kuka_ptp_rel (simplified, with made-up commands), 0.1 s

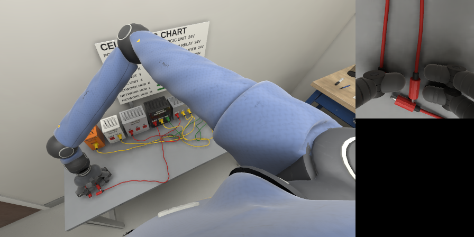R joints 89 -7 -123 102 -51 -7 -96, 491 245 4, -6 10 -99, 38 -92 -12, 21, tips 0 -23 158, 15 20 160, -15 21 160. Torso joints 837. Base. Head -26 52. Camera 125 -35 826, 56 -27 -79, -44 -90 0

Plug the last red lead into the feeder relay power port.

PTP_REL {A1 0.10, A2 0.04, A3 0.08, A4 0.12, A5 -0.06, A6 0.03, A7 0.07}
GRIP(12.9)
SET_thumb({thumb_x 0.0, thumb_y 0.9, thumb_z -0.7})
SET_index({index_x 0.0, index_y -1.2, index_z -0.6})
SET_middle({middle_x 0.0, middle_y -2.1, middle_z -0.7})
